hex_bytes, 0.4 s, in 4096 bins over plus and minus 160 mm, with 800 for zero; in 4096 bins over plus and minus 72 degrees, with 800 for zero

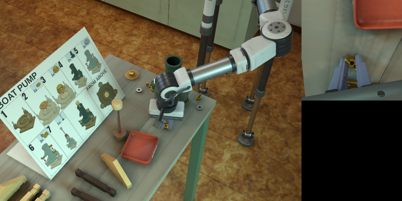R 57 1012 811, 2 99 11, -99 1 13, 16. Camera 1787, 0 74 68, 100 0 0

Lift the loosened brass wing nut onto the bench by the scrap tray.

800800800800800800B13
